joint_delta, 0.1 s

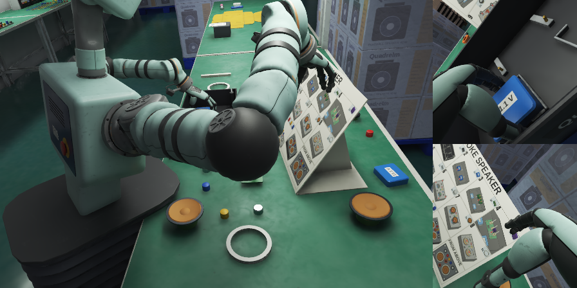R joints 115 117 -75 127 121 -87 75, 431 -354 290, 2 10 -100, 99 -14 1, 81, tips 13 -10 103, 18 89 104, 3 90 105. L joints 50 69 -43 125 77 -69 44, 475 178 27, 0 2 -100, -76 65 1, 66, tips 13 0 105, 18 -79 106, 3 -79 106. Torso joints 170. Base. Camera -117 -788 612, 46 70 -54, 80 -60 -9

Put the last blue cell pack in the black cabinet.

R454534469446448563501500t500500500i500500500m500500500 L523515507509534486508506t500502500i500498500m500498500
